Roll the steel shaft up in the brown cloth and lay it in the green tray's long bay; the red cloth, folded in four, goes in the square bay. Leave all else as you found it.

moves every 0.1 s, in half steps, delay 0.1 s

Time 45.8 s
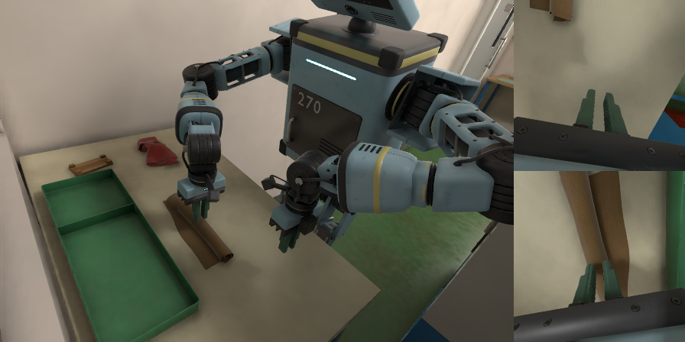C534 R484644402500600501422500437013e468576476 L537631371500600500577500563015e601549338

R485518487
R469506474
R462506470
R462506470e516492475
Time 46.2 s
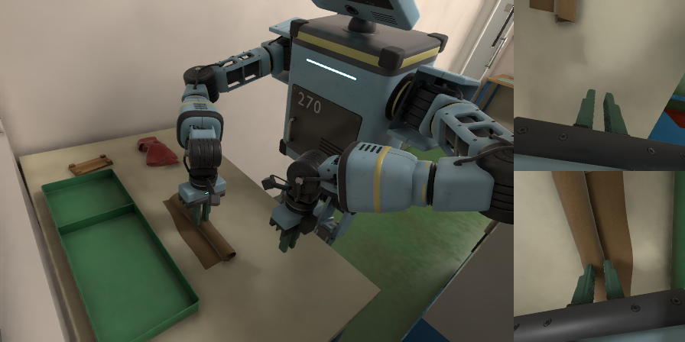C534 R482647400500600501422500437016e470578475 L538631371500600499577500563015e601549338

R462506470
R464502470
R477484481
R496470496
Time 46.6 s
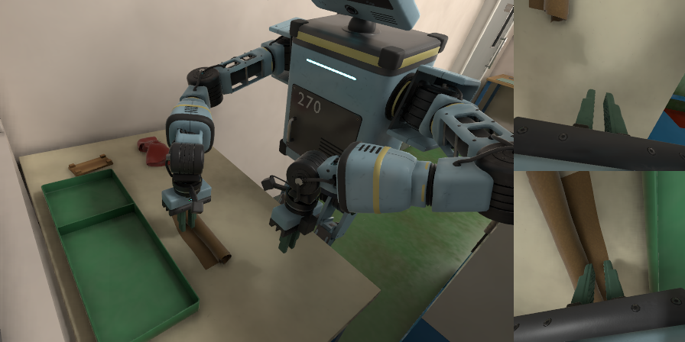C534 R474648394500600501422501437016e473577469 L537632371500600500577500563015e601549338

R523480519
R542500535
R531518526
R508524506
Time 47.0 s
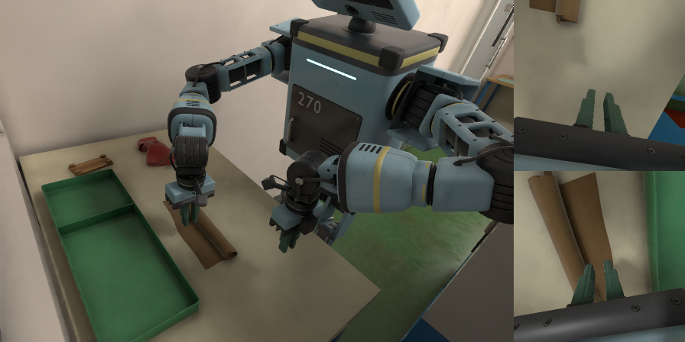C534 R478644397500600501422500437016e471576472 L537631371500600500577500563015e601549338

R487518487
R471506474
R464500470
R462500470
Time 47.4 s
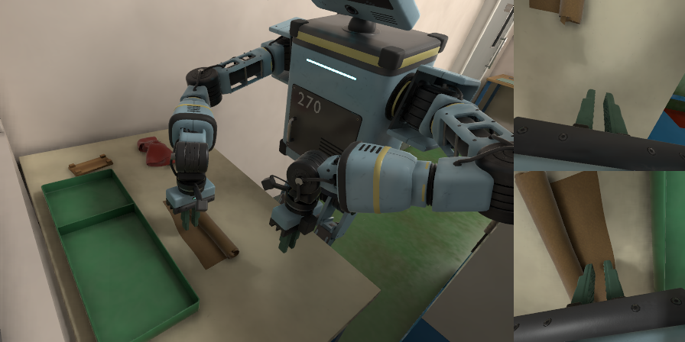C534 R476647395500600501422500437016e473577471 L537631371500600500577500563015e601549338

R462500470
R464498470
R479484481
R494472494
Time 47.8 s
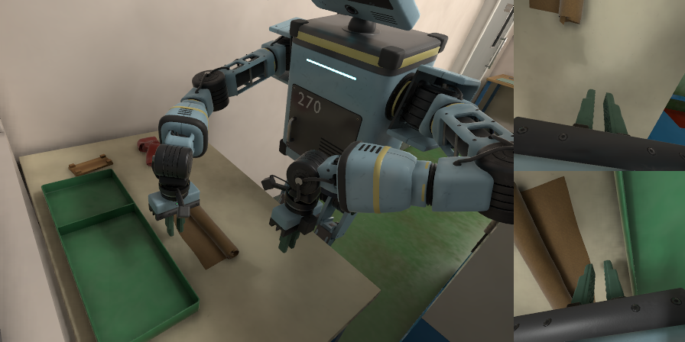C534 R468647389500600501422501437016e479576463 L537631371500600499577500563015e601549338

R498480502
hold
hold
hold
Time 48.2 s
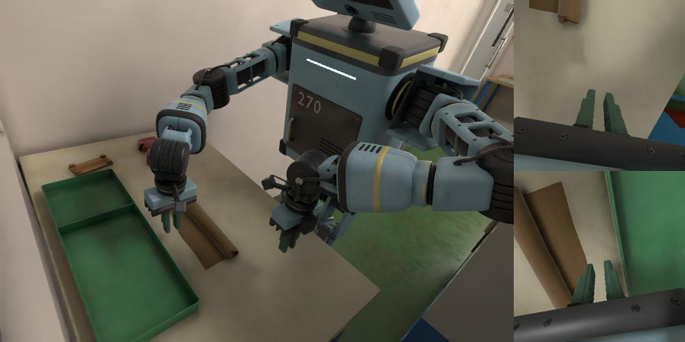C534 R467643388500600501422500437016e478574463 L537631371500600500577500563015e601549338

hold
R529496522e472494526
R558494542
R567496554
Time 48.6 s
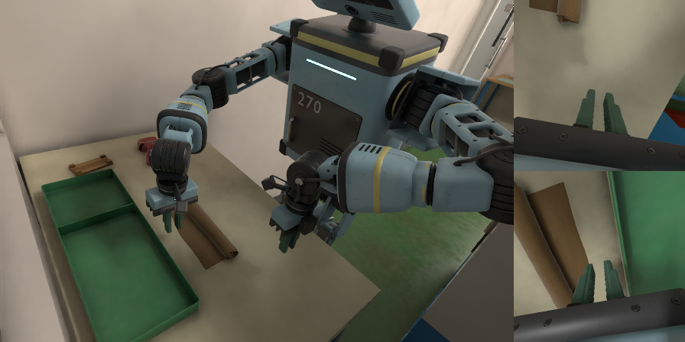C534 R471643391500600501422500437016e473574468 L537631371500600500577500563015e601549338

R569498558
R569502558
R563506554
R544514535e491506519
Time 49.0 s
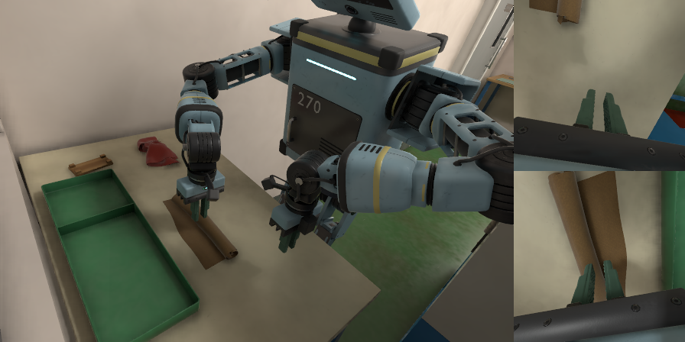C534 R484642401499600500422500437016e468575476 L537631371500600500577500563015e601549338

R519520515
R506522504
R500522500
R487514489
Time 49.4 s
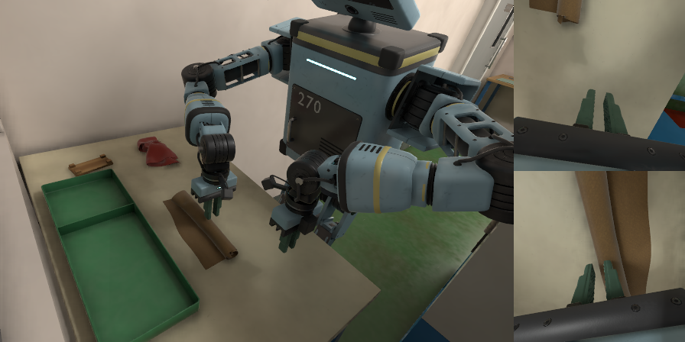C534 R490647406500600501422500437016e467578478 L537631371500600500577500563015e601549338

R473510480
R468510474
R466510472
R466510474
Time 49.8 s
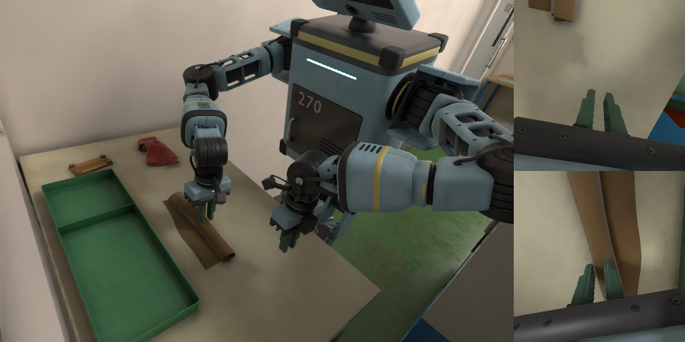C534 R485647402500600500422500437016e469577476 L538631371500600500577500563015e601549338

R466506474
R464508472
R464510474
R477510483
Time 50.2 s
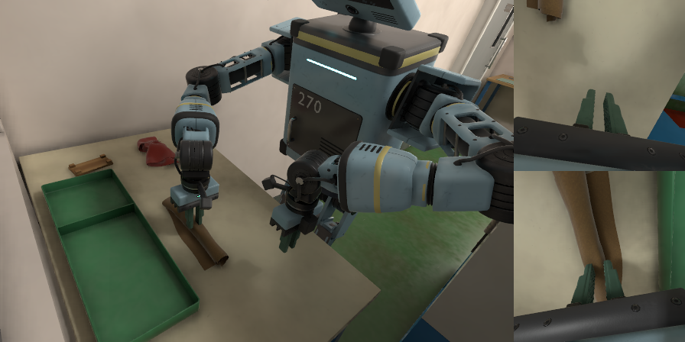C534 R478647397500600501422501437016e472577471 L538631371500600499577500563015e601549338

R490510493
hold
hold
R498494502
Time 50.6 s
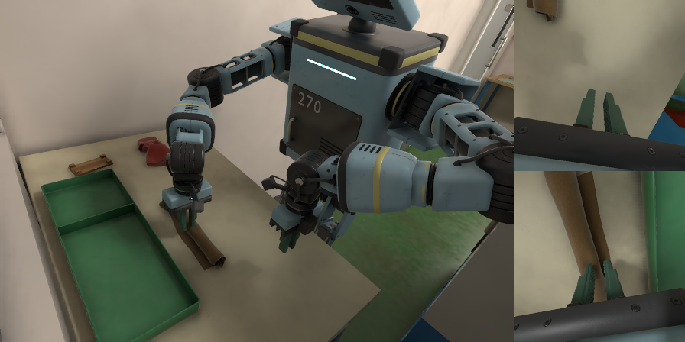C534 R475647394501600501422501437016e473577469 L538631371500600500577500563015e601549338

R502482506
R521482519e479488521
R542494535e478496531 Le496492502
R532516528e491508521
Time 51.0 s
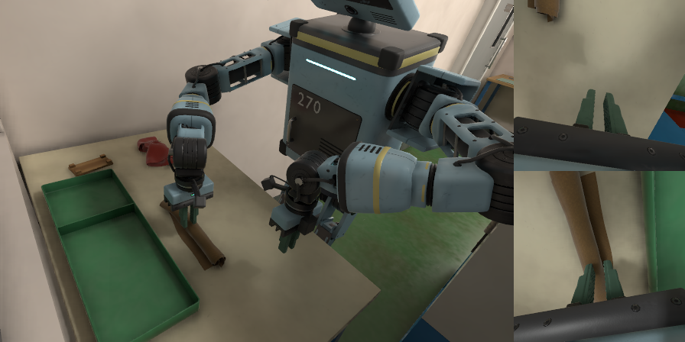C534 R477644396500600501422500437016e471575472 L537631371500600500577500563015e601549338

R508526508
R487524489
R473510476
R466512472
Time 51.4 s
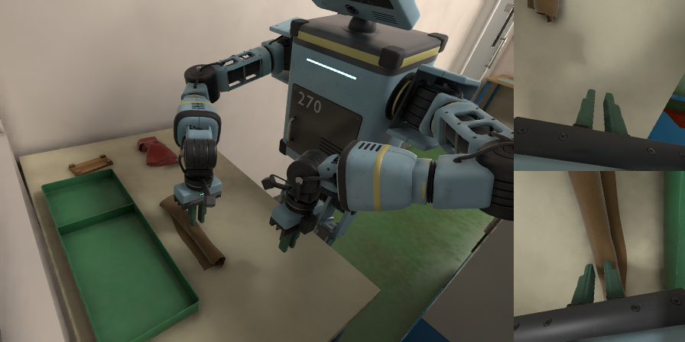C534 R480647399499600500422500437016e470576473 L538631371500600499577500563015e601548338

R466510472
R466508472
R462508470
R462510470
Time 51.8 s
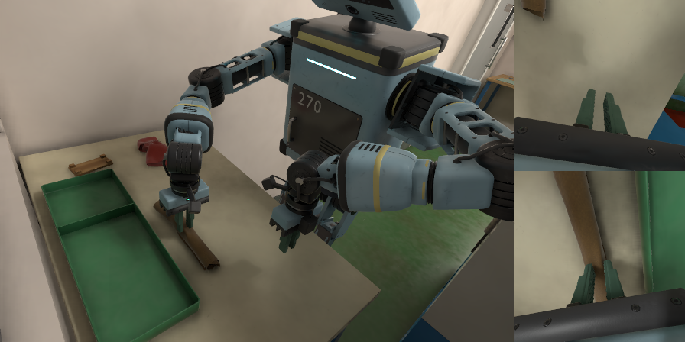C534 R473647393500600501422501437016e475576468 L538631371500600499577500563015e601548338

R466512472
R479512483
R492510496
R500508500498500502503
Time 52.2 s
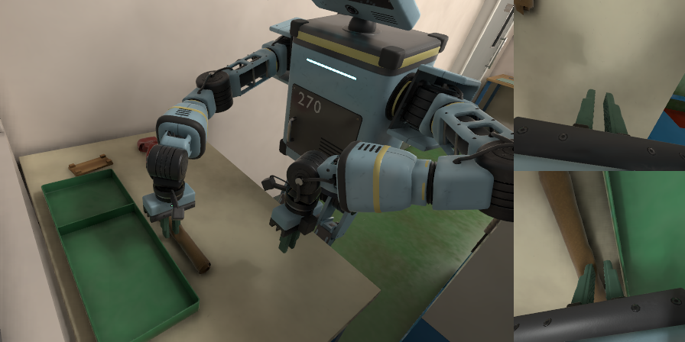C534 R466647387500600501422501437015e481576460 L538632371500600500577500563015e601548338

R500506502500500500503
R500508502500500500500
hold
hold
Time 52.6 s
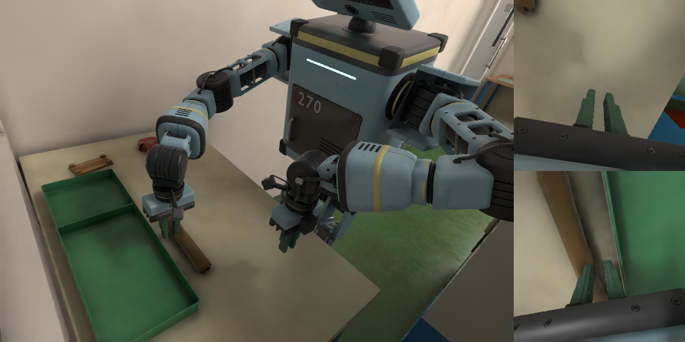C534 R466647387500600500422500437018e481576460 L538631371500600500577500563015e601548338

hold
R502498502
R504488504502500500510
R506482506500500500500
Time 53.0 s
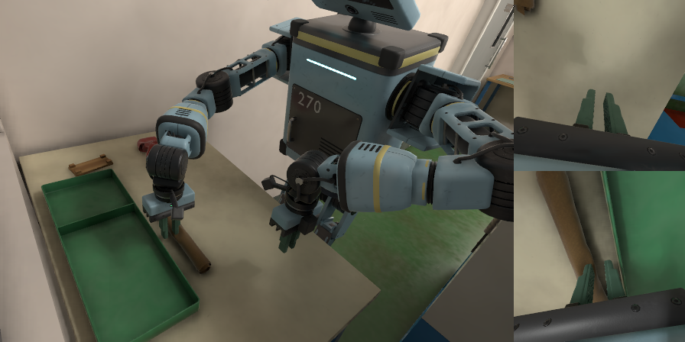C534 R466647387500600500422500438018e481576461 L538631371500600500577500563015e601548338

R510480509500500500525
R513488515
R515494517500498500510
R513500515e481496519
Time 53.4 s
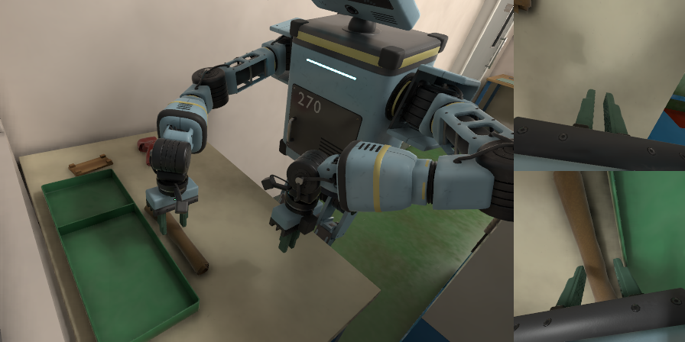C534 R468643389500600501422500437043e477574464 L537631371500600499577500563015e601548338

R511500511
hold
R502500502
hold
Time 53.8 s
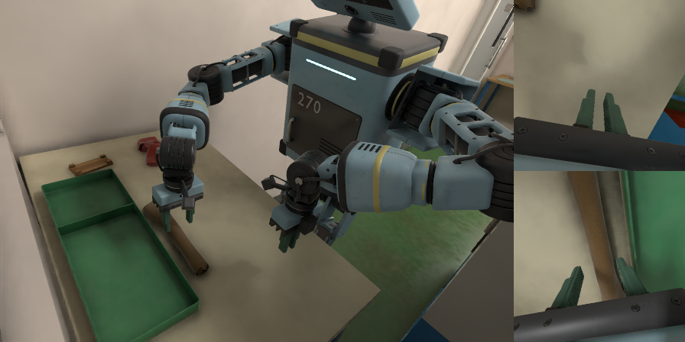C534 R470643391499600500422500437052e474574467 L537631371500600500577500563015e601548338

hold
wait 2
R498502498
R498506496
R496512494498500498500
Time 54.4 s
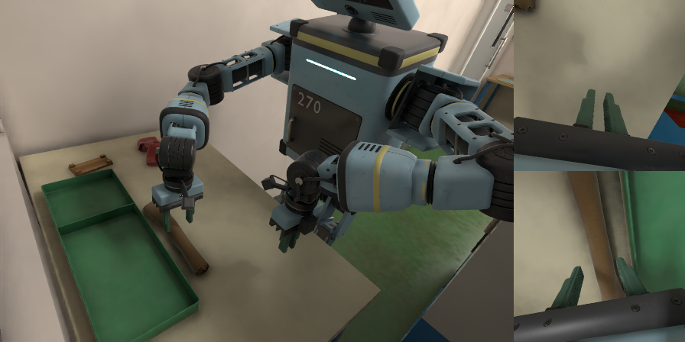C534 R470643391500600501422500437052e474574467 L537631371500600500577500563015e601548338

R496518494
R496530496
R498540498
R498538500
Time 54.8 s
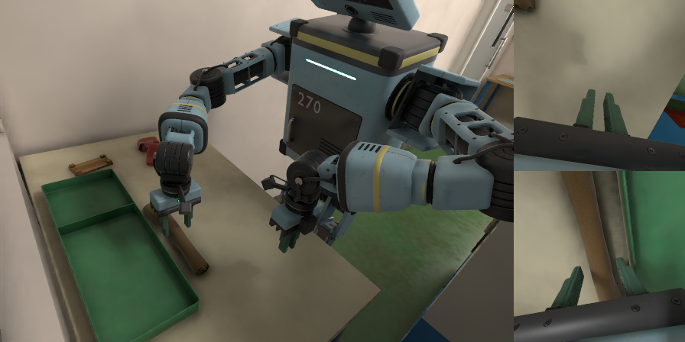C534 R469647390501600500422500437052e476576465 L537631371500600500577500563015e601548338

R500524500
R500512500
hold
R500500500500502500500
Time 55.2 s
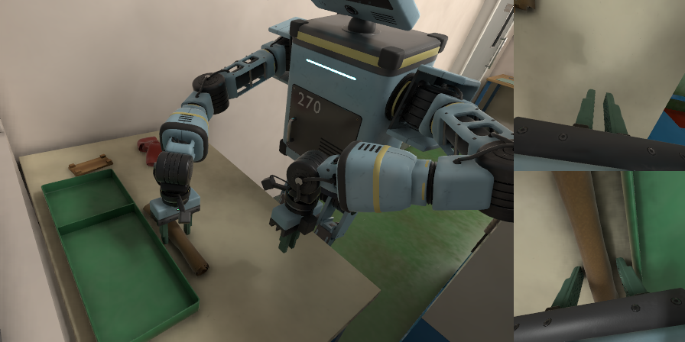C534 R469653390501600500422500437052e478579465 L537631371500600500577500563015e601548338

R500500500500502500482
hold
hold
hold
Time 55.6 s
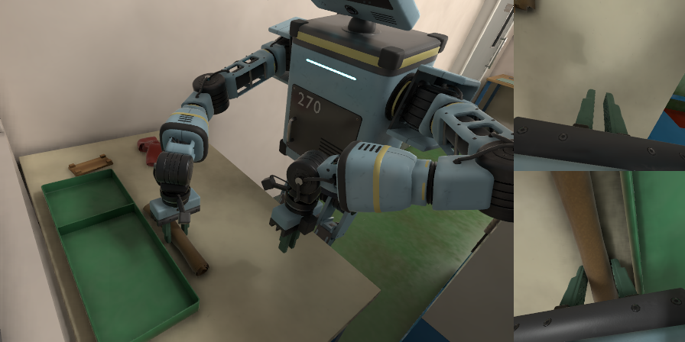C534 R469653390501600500422500438034e478579465 L537631371500600500577500563015e601548338

R500500500500500500490
R500500500500500500490
R500500500500500500490
R500500500500500500490
R500500500500500500490
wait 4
R500490500
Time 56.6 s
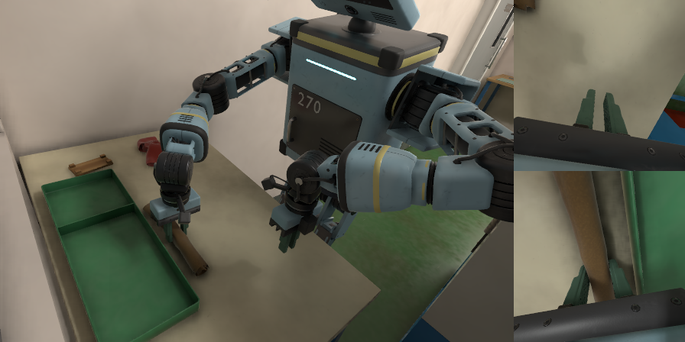C534 R469653390501600500422500437030e478579465 L537631371500600500577500563015e601548338

R500476500
R500456498
R500436498
R502428500
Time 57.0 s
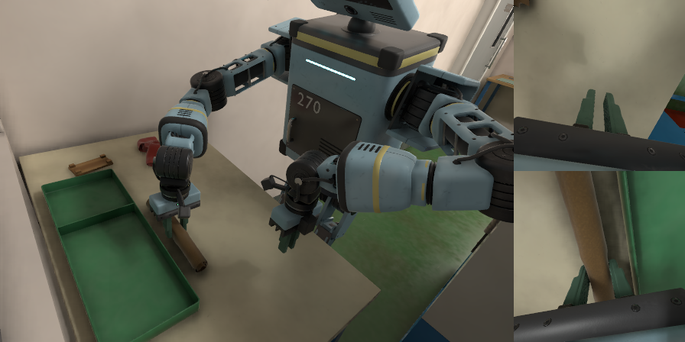C534 R469645390501600500422500437030e475576466 L537631371500600500577500563015e601548338

R500440500e488468503
R500464500e494478502
Re496490500
hold
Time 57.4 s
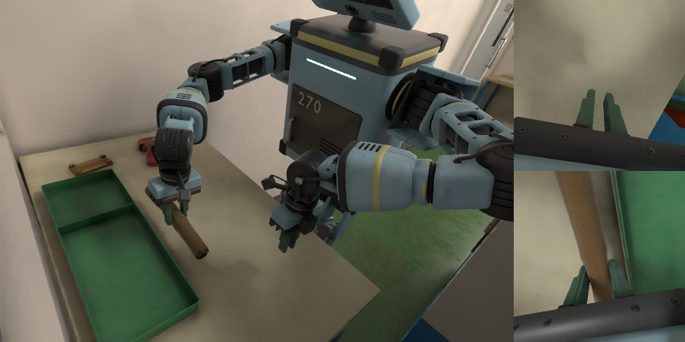C534 R469637390501600500422500438030e474571467 L537631371500600500577500563015e601547338

hold
hold
hold
R502496500
hold
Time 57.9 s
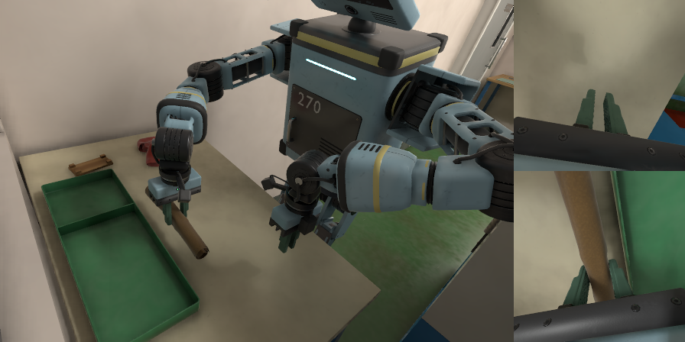C534 R469637390501600500422500438030e474571467 L537631371500600500577500563015e601548338

B501500500
B503501500
B505502500
B506502500
B507502500
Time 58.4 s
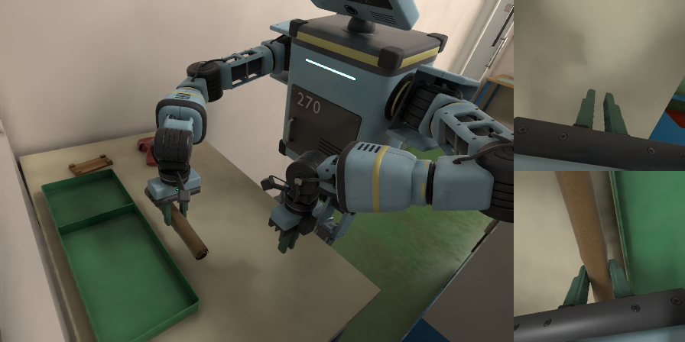C534 R468637389501600500422500438030e473571466 L537631370500600499577500563015e600548337

B508502500
B509503500
L500500500 B509503501
B510503501
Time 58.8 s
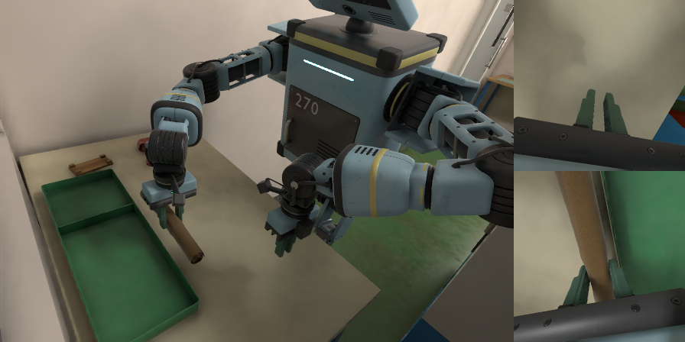C534 R466637386501600500422500438030e471571463 L535631367500600499577500563015e598548334

B510503500
B509503500
B509503500
B508503500
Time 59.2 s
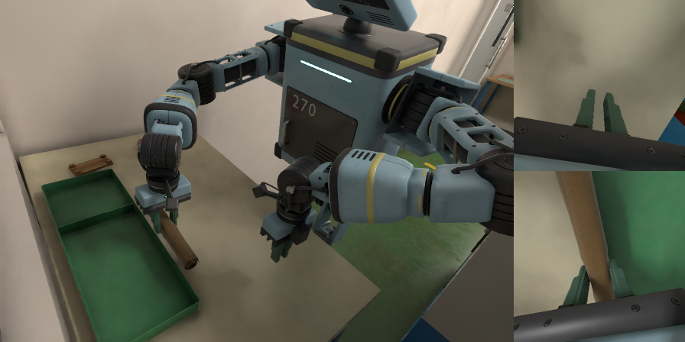C534 R464638382501600500422500437030e468571459 L532631363500600500577500563015e596548331

B507502500
B506502500
B505502500
B504501500
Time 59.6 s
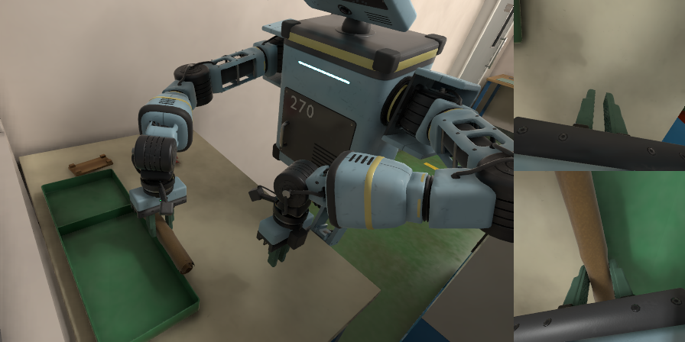C534 R462638379501600500422500437030e467571456 L530631360500600500577500563015e594548328

hold
hold
B502501500
B504502500
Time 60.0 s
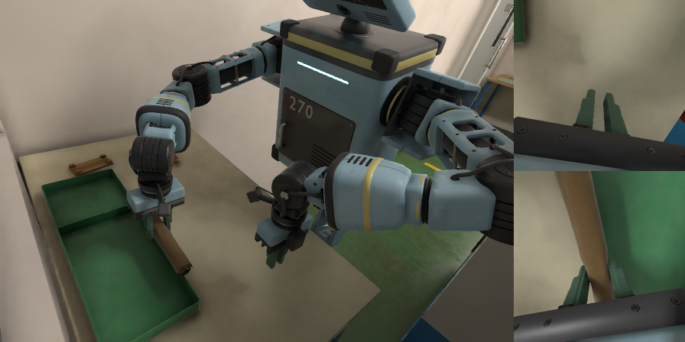C534 R461638379501600500422501437030e466571455 L530631359500600500577500563015e593548327

B506502500
B508502500
B509503501
B509503501
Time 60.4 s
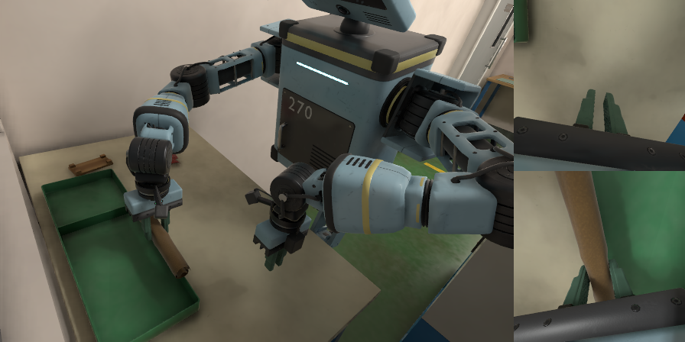C534 R460638376501600500422500437030e464571452 L528631357500600500577500563015e591548324

B508502500
B507502500
B506502500
B504502500
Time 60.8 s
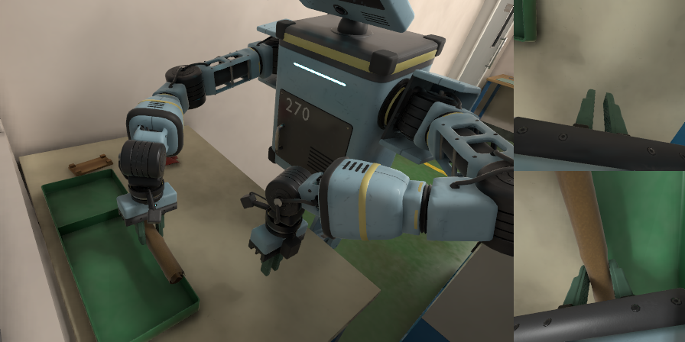C534 R458638373501600500422501437030e462571449 L526631354500600500577500564015e590548322

hold
hold
hold
hold
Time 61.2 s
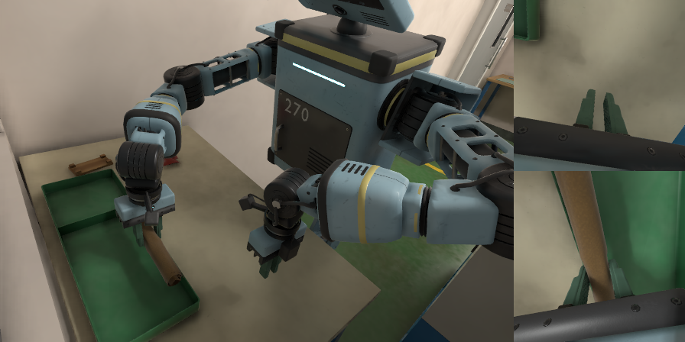C534 R458638372501600500422501437030e462571448 L526631353500600500577500564015e589548321

hold
hold
hold
hold
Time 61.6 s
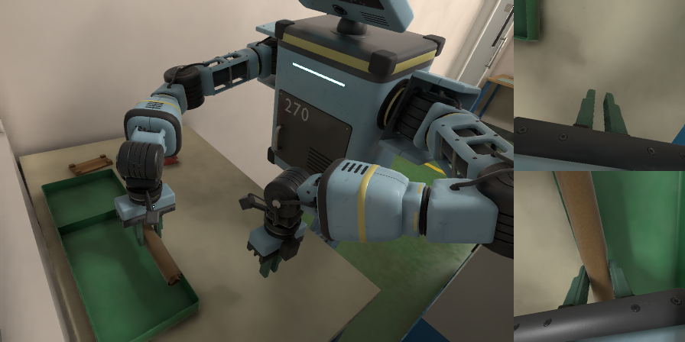C534 R458638372501600500422501437030e462571449 L526631353500600500577500564015e589548321

R490498493498500504500
R477504485494500508500
R465514476491500510500
R460522472491500513500
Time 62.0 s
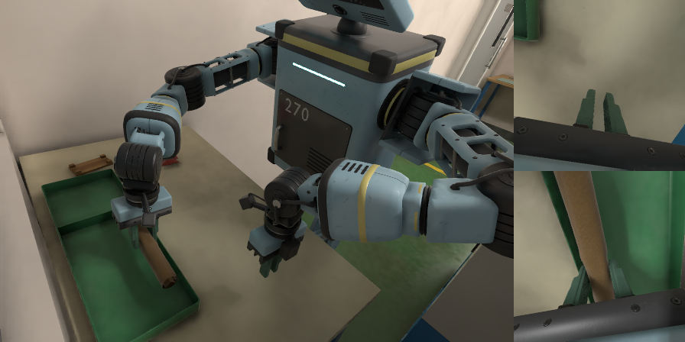C534 R454639370497600497422496437030e463571448 L526631353500600500577500563015e589548321

R471532480491500511500
R490540493
R504538506
R511526509
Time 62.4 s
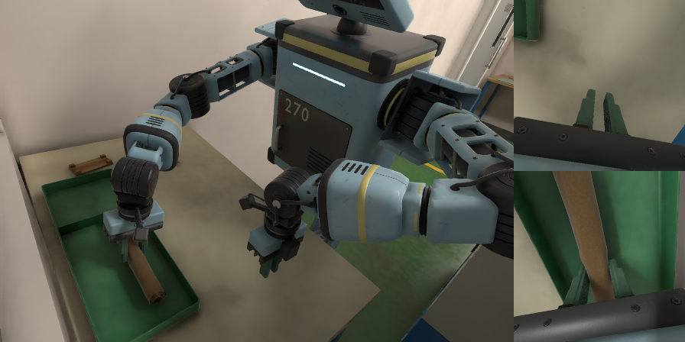C534 R449648367491599493423488438030e466575445 L526631353500600500577500563015e589548321

R511514509
R508510506500500502518
hold
R502500502
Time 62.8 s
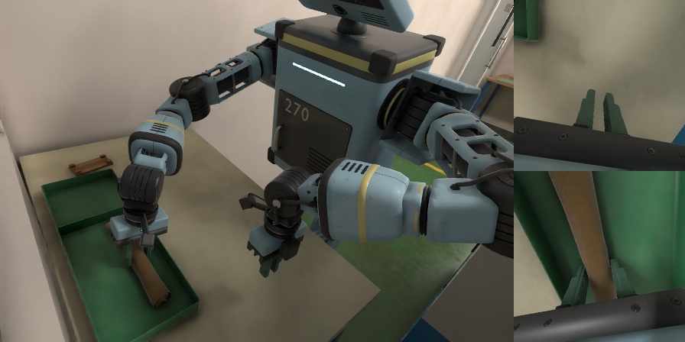C534 R451651368490599492423487438048e466578447 L526631353500600500577500564015e589548321

hold
hold
hold
hold
R500484500
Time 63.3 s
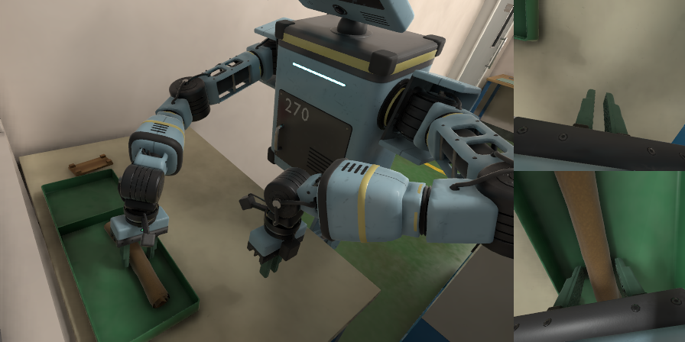C534 R451652368490599492423488438048e466578447 L526632353500600500577500563015e589548321

R500466502
R500444508e473466516
R501428520
R499422548
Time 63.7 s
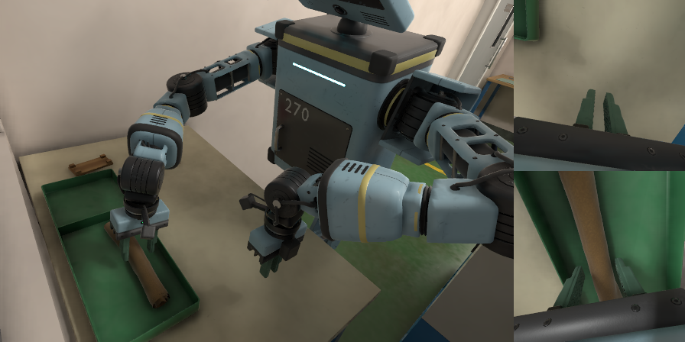C534 R452645369490599492423487438048e463574449 L526632353500600500577500563015e589548321

R499428576500500498497
R498444600
R497462614502498498500
R499480622e455484614
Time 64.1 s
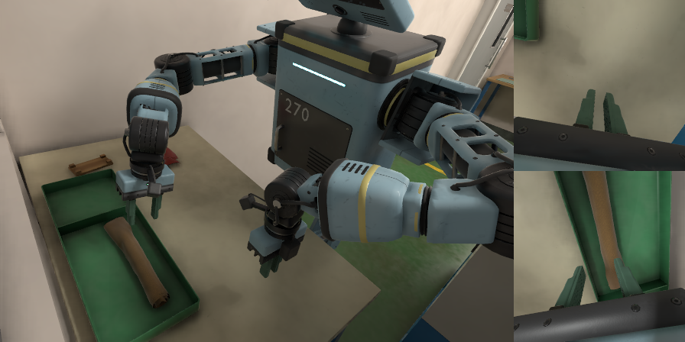C534 R451630384490599492423487438045e450567465 L526631353500600500577500563015e589548321

R498492626502500498496e465488618
R498498630e475494621
R500504630504500496500e485496621
R498502630e495492624
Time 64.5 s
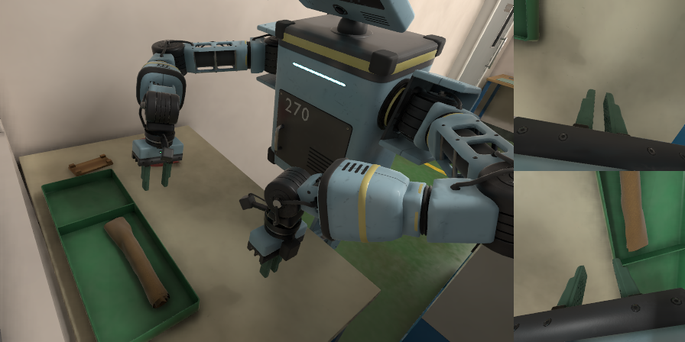C534 R451627411491599492423488437041e442565491 L526632353500600500577500563015e589548321

R498502630502500498497
R500502630
R500504628502500498500
R498510626
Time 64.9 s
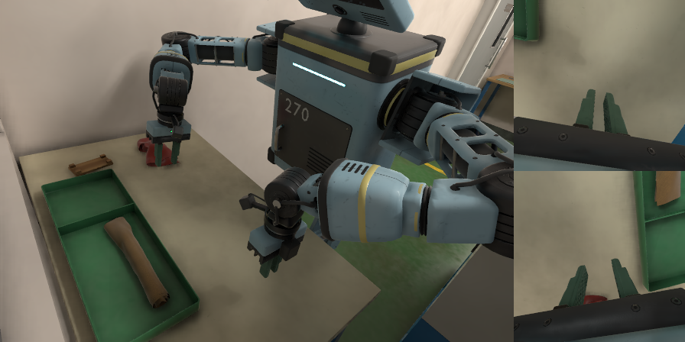C534 R451627440492599493423489437038e443563519 L526631353500600500577500564015e589548321

R499520622502500498497
R499540612
R498558598
R498564572
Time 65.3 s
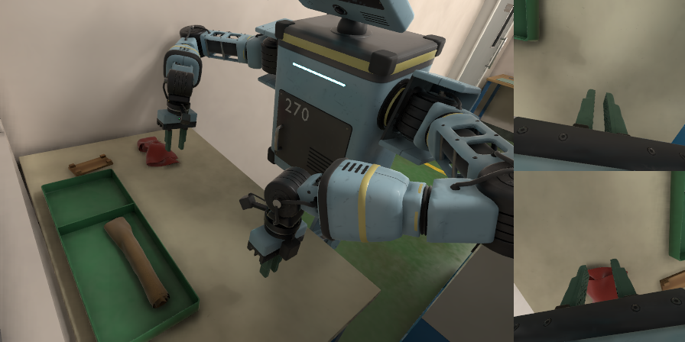C534 R451632466493600494423491437035e454561545 L526631353500600500577500563015e589548321

R499560546
R501546524
R500528508
R500512500
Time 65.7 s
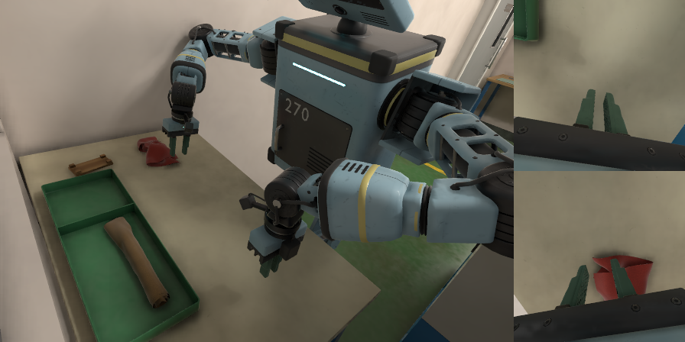C534 R452644478493600494423491437035e459561553 L526631353500600500577500564015e589548321

R500504500
hold
hold
R498512496
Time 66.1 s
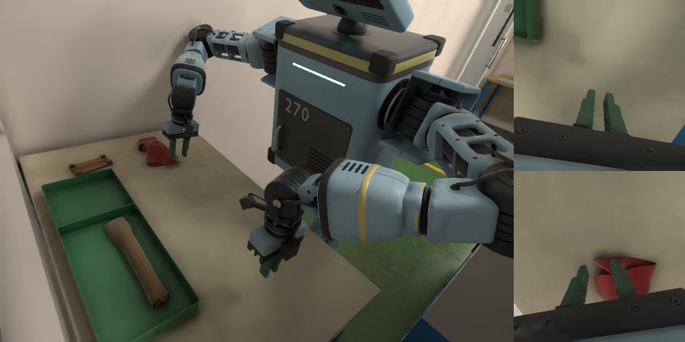C534 R451646478493600494423491437035e459562552 L526631353500600500577500564015e589548321

R496524494502500498500
R494530496502502498500
R496530496
R498524498
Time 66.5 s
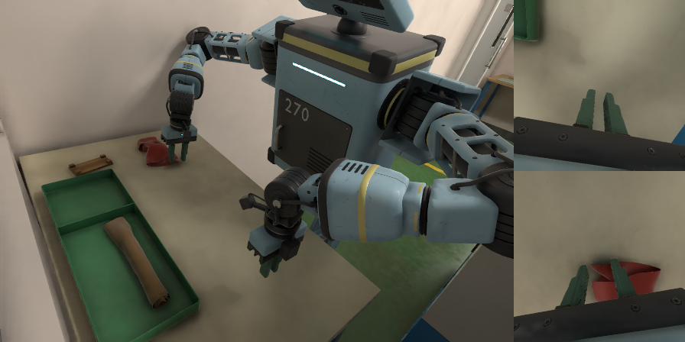C534 R451651477494600495422492437035e457564550 L526631353500600500577500563015e589548321

R500514500
R500506500
hold
hold
R500504502500500500489
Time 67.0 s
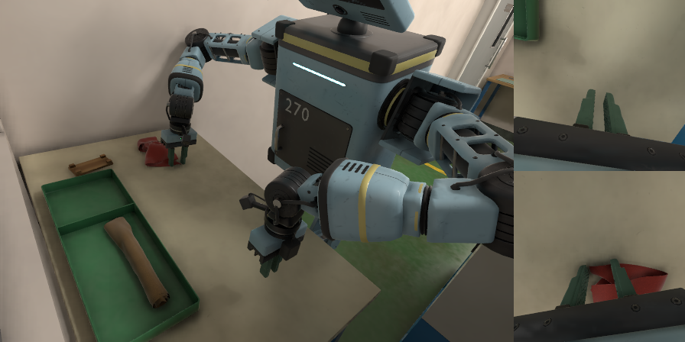C534 R450653477494600495422492438035e457565549 L526631353500600500577500563015e589548321

R500504502500500500478
hold
R500504500500500500493
R500504502500500500493
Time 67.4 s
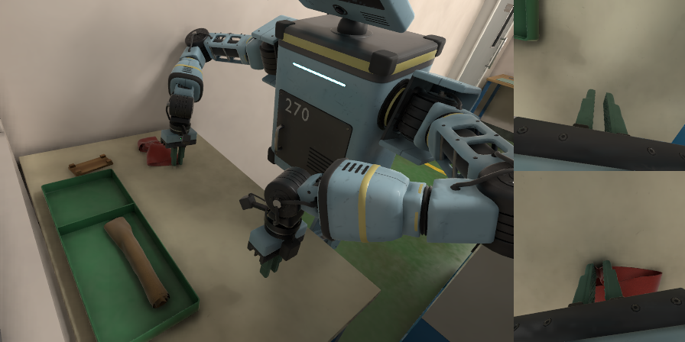C534 R450653476494600495422492438008e457565549 L526631353500600500577500564015e589548321

hold
hold
R500496502500500498497
R498486502
